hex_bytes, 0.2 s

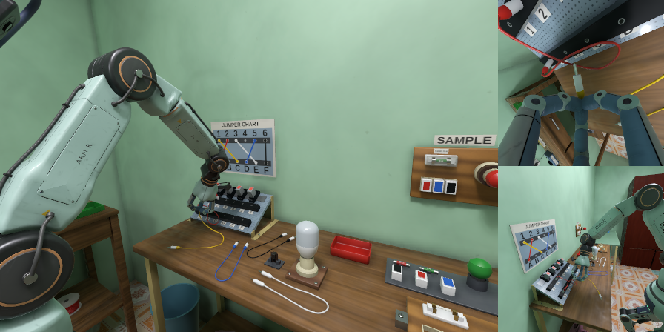R -209 322 828, -38 84 38, -7 39 -92, 0, tips 0 -5 133, 7 4 134, -5 4 134. Base. Camera 418, -1 19 98, 100 5 0

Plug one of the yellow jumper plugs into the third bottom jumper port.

85075A81A871758B0AD37800800800800800800800800800800800800
